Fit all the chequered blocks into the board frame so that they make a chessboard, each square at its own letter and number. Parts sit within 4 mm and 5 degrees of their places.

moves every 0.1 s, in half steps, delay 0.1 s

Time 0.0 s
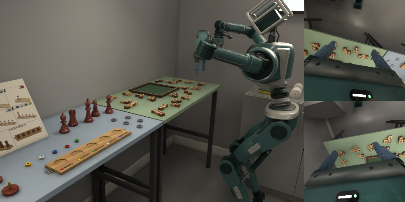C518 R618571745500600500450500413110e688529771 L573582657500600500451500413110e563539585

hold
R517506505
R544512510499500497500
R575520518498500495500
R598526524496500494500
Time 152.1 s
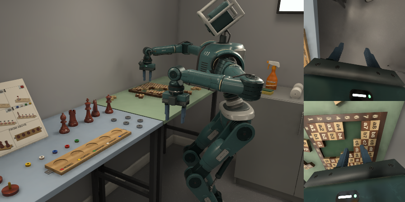C518 R494618748500600500406499533034e565559764 L525614535501600500589499454059e591564500

R594450498501456498500 L483546515
R595450496501456498500 L491524507499498502500
R595450496499456497500 L497510503499498502500
R594450498499456497500
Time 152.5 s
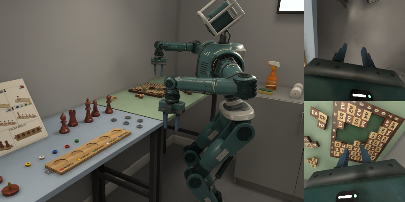C518 R515607748499600501400499500034e585559769 L522623537501600500590499457043e586562500

R597448497499456497500
R592452498501458498500e574518494
R583454498501460498500e564520492
R571458497499468497500e547520492
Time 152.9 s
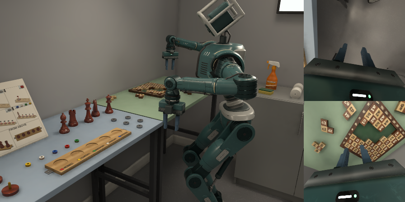C518 R535596747499600502405499469034e603561769 L522623537500600500590500457043e586563500

R551468498499478497500
R529482499499486497500 L500502500
R511492500
hold
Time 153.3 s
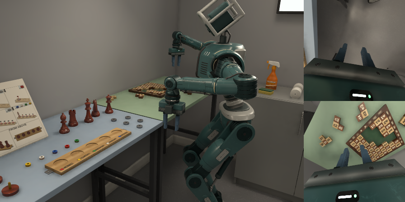C518 R544590747499600501411500455034e610565767 L521623537500600500590500457043e586562500

R500500500500500500500
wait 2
B500500496
B500499489
B500499481
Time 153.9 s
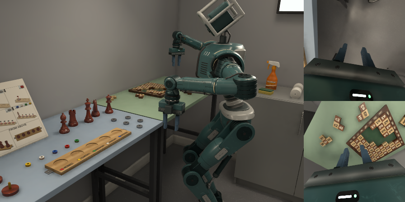C518 R545590747499600502411500455034e611565767 L521623537500600500590500457043e585562500

B500498473
B501498466
B501498459
B501498452
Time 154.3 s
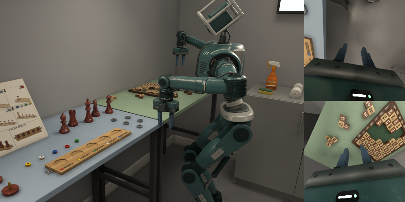C518 R554590752499600502408500462034e621565767 L514623545500600500587500450043e575562502

B501497446
B501496440
B501496434
B501496431
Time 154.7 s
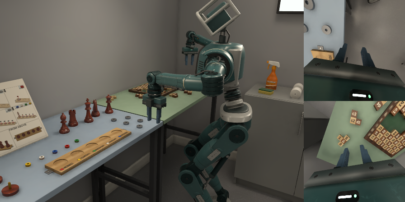C518 R573590760500600502403500477034e642565764 L500623562500600500578500437043e553562510

B501496427
B501496424
B501496419
B501496418
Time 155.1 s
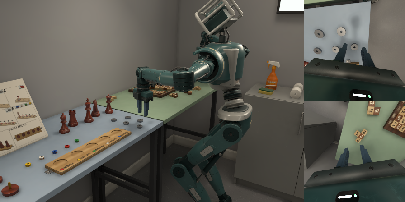C518 R601590765500600502400500499034e670565754 L487623588500600500562500421043e527562526

B501496418
B502496418
B502495418
B501495420
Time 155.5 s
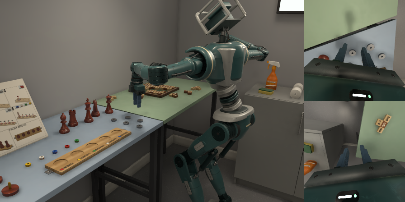C518 R634590764500600502403500525034e697565735 L478623621500600500540500408043e502562551

B501496421
B501496424
B501496427
B501496431
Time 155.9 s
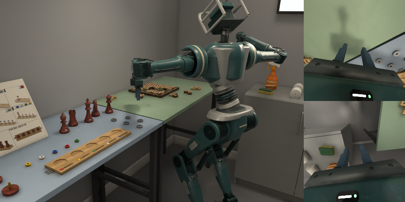C518 R664590755501600501412500547034e719565712 L479623653500600500517500401043e485562580

B501497435
B501497440
B501497447
B501497453
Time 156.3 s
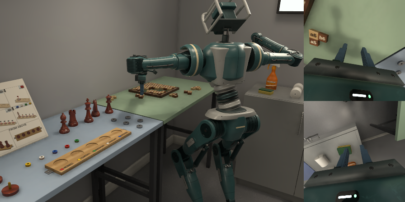C518 R689590740501600501424500565034e734565684 L486623682500600500495500400043e475562611

B501498460
B501498467
B500499475
B500499482
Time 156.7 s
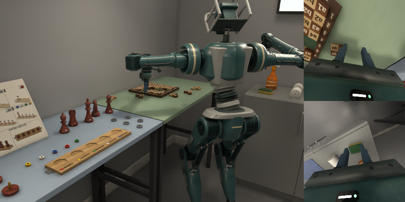C518 R699590731501600501432500573034e737565673 L491623695500600500484500401043e473562623

B500500489
hold
hold
hold
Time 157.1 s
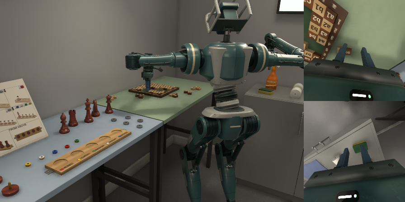C518 R703590728501600501434500575034e738565669 L494623700500600500480500402043e473562628

hold
L477504519
L452510541
L431514560500498500500
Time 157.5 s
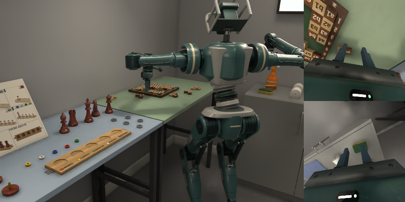C518 R703590728501600501434500575034e738565669 L492624701500600500481500402043e472562629

L421516569
L438514554
L462512534
L484508513
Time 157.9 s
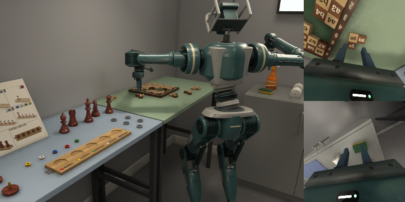C518 R703590728501600501434500575034e738565669 L476627715501600500482500402043e471560642

L496506505
L500504500
hold
hold
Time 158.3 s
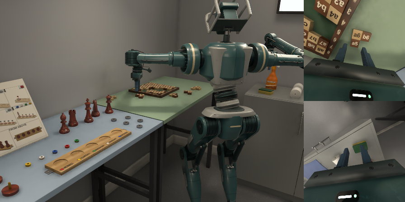C518 R703590728501600501434500575034e738565669 L475628716500600500482500402043e471560643

L500500500
L500502500
L500508500498498499500
L501516498
L501524498
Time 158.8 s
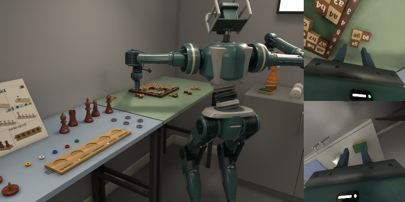C518 R703590728501600501434500575034e738565669 L475629716501600499482500402043e471560643

L503528499
L503526499
L501522498
L500516500
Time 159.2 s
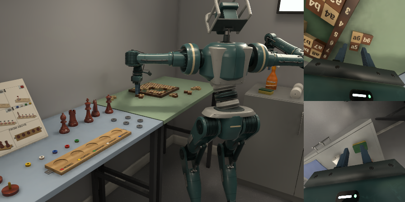C518 R703590728501600501434500575034e738565669 L475634715501600499483499402043e471561644

L500510500
hold
hold
L500500500500500500474
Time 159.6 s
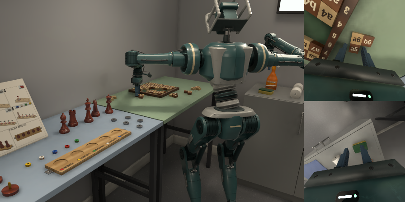C518 R703590728501600501434500575034e738565669 L475637715501600499483499402043e471561644

hold
hold
hold
hold
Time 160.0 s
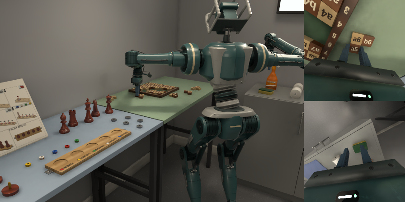C518 R703590728501600501434500575034e738565669 L475637715501600499483499402029e471561644

hold
L500490500
L499478502500496500500
L502468505500484500500
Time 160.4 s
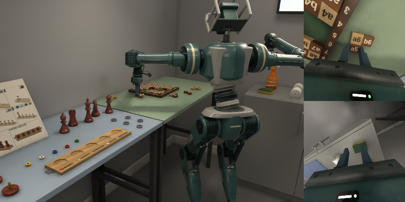C518 R703590728501600501434500575034e738565669 L475635715501600499483499401028e471561644

L506464507500468500500
L510464513500446500500
L512468518500426500500
L513478521500418500500
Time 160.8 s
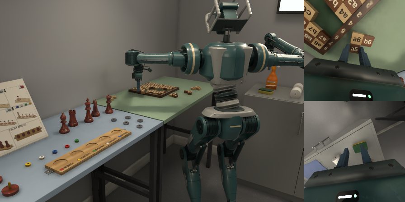C518 R703590728501600501434500575034e738565669 L477628717501600499514499401028e471560644

Re502500501 L514488519500414500500e500490520
L514494519500412500500e501488522
L513496521500414500500
L515500521500412500500
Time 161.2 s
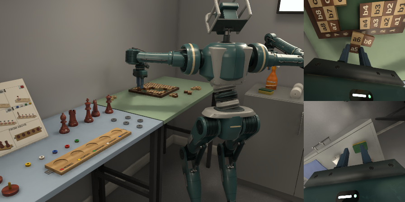C518 R703590728501600501434500575034e738565669 L480625722501600499572499430028e471559648

L513502521502412501500
L514502519502412501500
L514500519500414500500
L515498521500412500500
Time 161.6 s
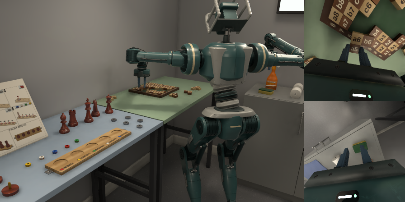C518 R703590728501600501434500575034e738565669 L483625726501600500599499489028e471558653

L515500521500412500500e504490521
L514502519500412500500
L514502519502414501500
L514506519500422500500
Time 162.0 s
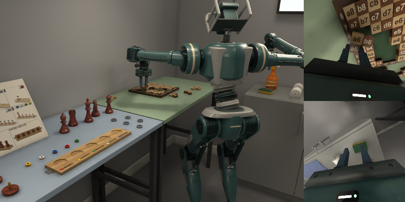C518 R703590728501600501434500575034e738565669 L486626731500600500581500559028e472557659

L511508515500434500500
L507508509500452500500
L504504506500474500500
L501504503500490500500
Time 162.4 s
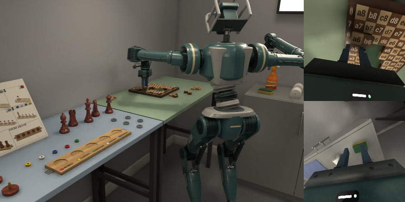C518 R703590728501600501434500575034e738565669 L488627733500600499555500583028e473558662

L500508500
L500508500
L500506500
hold
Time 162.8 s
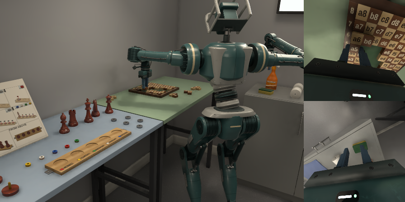C518 R703590728501600501434500575034e738565669 L488628734500600499553500585028e473558662

hold
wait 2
L501504498501500498500
L503506499502500496500
L503506499
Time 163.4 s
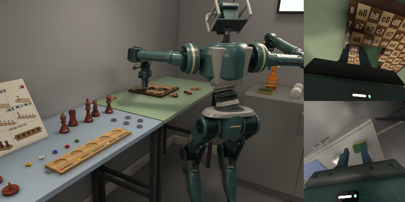C518 R703590728501600501434500575034e738565669 L488629733501600500553500585028e473558662

L500506500
L500508500
L500508500
L499506502
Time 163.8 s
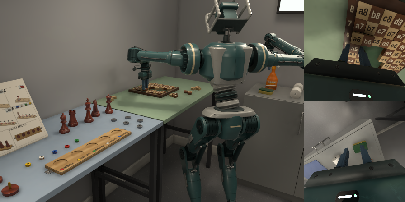C518 R703590728501600501434500575034e738565669 L488631734502600500553499585028e473559662

L498506504
L499508502
L500510500
L498510499
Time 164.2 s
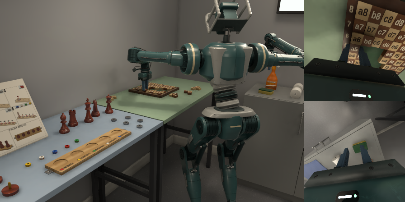C518 R703590728501600501434500575034e738565669 L488632734502600500553499585028e473559663

L498510499
hold
L500502500500500500510
L500502500500500500506
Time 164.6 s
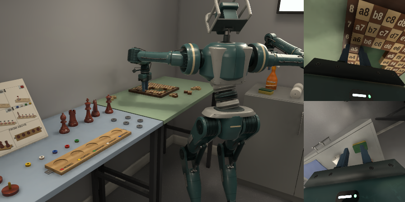C518 R703590728501600501434500575034e738565669 L488634734502600500553499585028e473560663

hold
hold
hold
hold
L500486500
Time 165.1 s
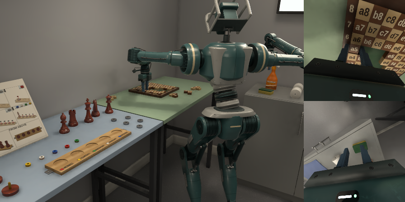C518 R703590728501600501434500575034e738565669 L488634734502600500553499585034e473560663

L502472501
L519462506500510500500
L542462513500522500500
L572472526500536500500e513482542
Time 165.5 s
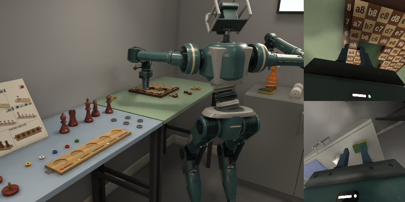C518 R703590728501600501434500575034e738565669 L491628735502600500558499582034e473559663

L595482533500548500539e519482558
L606492536500554500500e528488573
L611498536500556500500
L613500537500556500500
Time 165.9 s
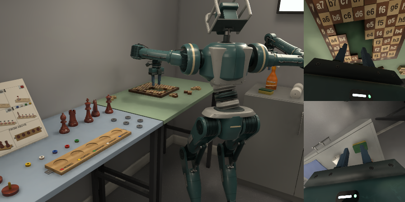C518 R703590728501600501434500575034e738565669 L512625742502600499583499555048e477555674

L611502536500556500500
L612500538500556500500
L614500537500556500500
L613500537501558498500e567498574
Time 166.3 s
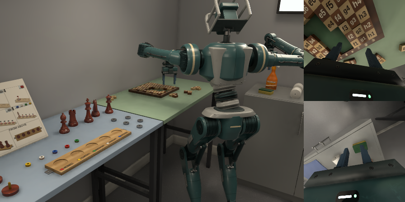C518 R703590728501600501434500575034e738565669 L536625750501600498599500516073e487555692

L610500538503556499500e575498570
L612500538503556499500e581504566
L610502538500556500500e585508560
L610502538500556500500
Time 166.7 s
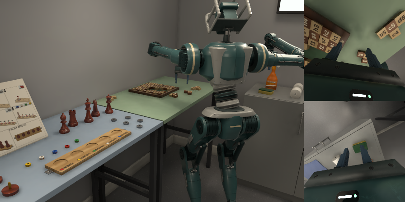C518 R703590728501600501434500575034e738564669 L560625758501600498596499473073e504555708

L610504538503556499500
L599508533503550499500
L583510529502542501500
L557508520502530501500
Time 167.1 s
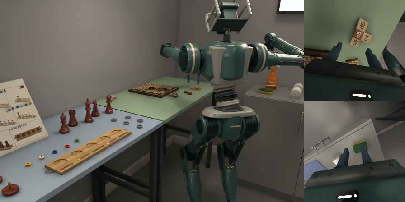C518 R703590728501600501434500575034e738564669 L583626766500600498578499437073e524558718

L530506511501516498500
L513506505501506498500
L503506503
hold
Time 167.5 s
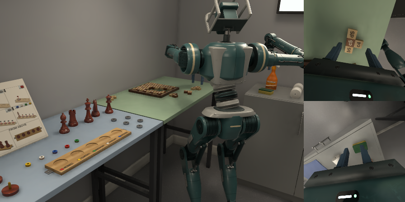C518 R703590728501600501434500575034e738564669 L589628768500600499571499429073e533560720

hold
hold
L500508500
L500516500
L500524500
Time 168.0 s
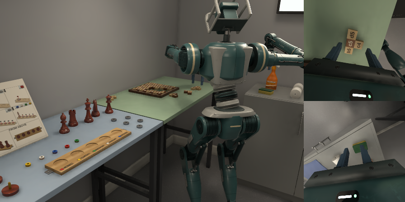C518 R703590728501600501434500575034e738564669 L589629768500600499571499429073e533561721

L500528500
L500528500
L500524500
L500516500
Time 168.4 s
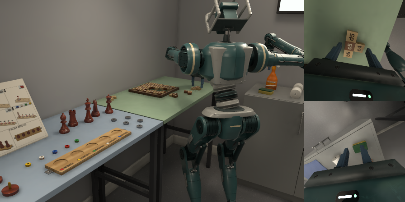C518 R703590728501600501434500575034e738564669 L589635768500600499571499429073e534564721

L500508500
hold
hold
L500500500500500500474
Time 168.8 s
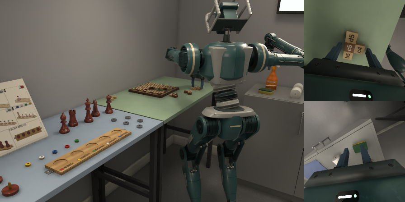C518 R703590728501600501434500575034e738564669 L589637768500600499571499429073e534565721

hold
hold
hold
hold
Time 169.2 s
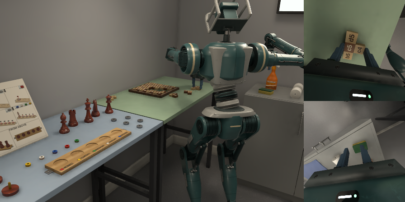C518 R703590728501600501434500575034e738564669 L589637768500600499571499429059e534565721

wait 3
L499490502
L496478500
L480468496
L459464489500498500500
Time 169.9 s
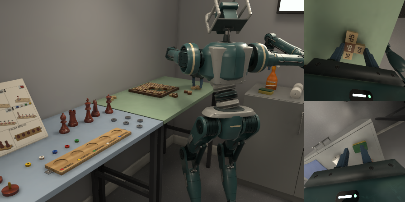C518 R703590728501600501434500575034e738564669 L589634768500600499571499429058e534564721

L428466481500494500500
L404468475500492500500
L392478472500492500500
L389486471498492499500
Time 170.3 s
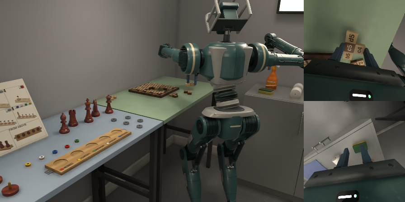C518 R703590728501600501434500575034e738564669 L575627764500600500573500432058e519559716

L387494470497492501500
L386498472499492502500e422490443
L387500470499492502500e428490439
L387500470500492500500e432494435
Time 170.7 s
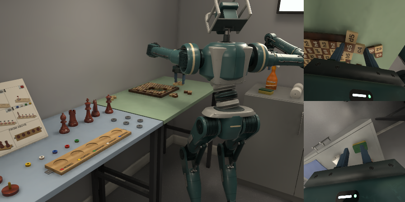C518 R703590728501600501434500575034e738564669 L550625758500600500577500436058e500556704

L386502472498492499500
L386500472498492499500
L387502470499492502500
L391504471499492502500
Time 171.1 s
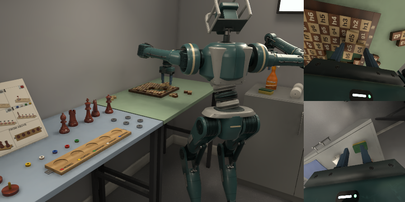C518 R703590728501600501434500575034e738565669 L525625751501600499581499441058e486556690

L398506474500492500500
L416508478500494500500
L442506484499496502500
L466504492499496502500
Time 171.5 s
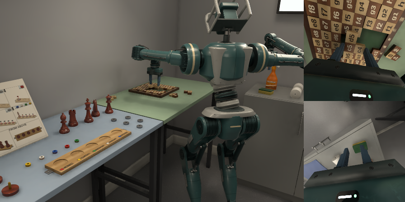C518 R703590728501600501434500575034e738565669 L504626745501600500584499446058e478558677

L486506498
L496508498
L502506501
L502504501
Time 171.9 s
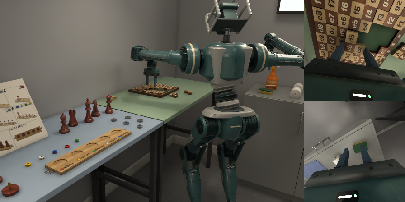C518 R703590728501600501434500575034e738565669 L499628744500600499585499447058e477558675

hold
L500502500
hold
hold
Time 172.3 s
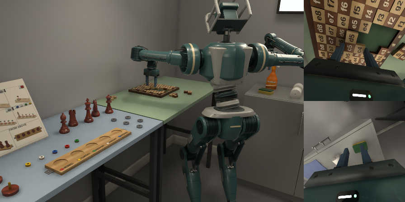C518 R703590728501600501434500575034e738565669 L499629744500600499585499447058e477559675

hold
L501502498
L503506499501500498500
L500506500
L500506500
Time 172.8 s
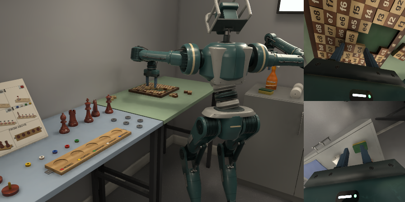C518 R703590728501600501434500575034e738565669 L500629744501600500585499447058e477559675

L500506500
L500508500
L498506499
L498506499
